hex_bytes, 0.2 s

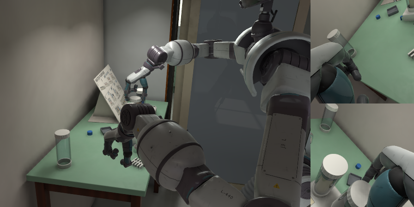R -80 457 1317, 1 100 1, -97 1 -25, 40, tips 21 16 153, 21 99 154, 9 54 85. L -106 529 809, 0 100 0, 74 0 -67, 18, tips 24 -31 133, 25 -86 136, 9 -54 93. Base. Camera 663, 2 34 94, 100 -6 0

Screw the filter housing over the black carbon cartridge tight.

80480D7F680481549EAD180080080080080080080080A832800800800800800800D89800800800800800800800800800800800800
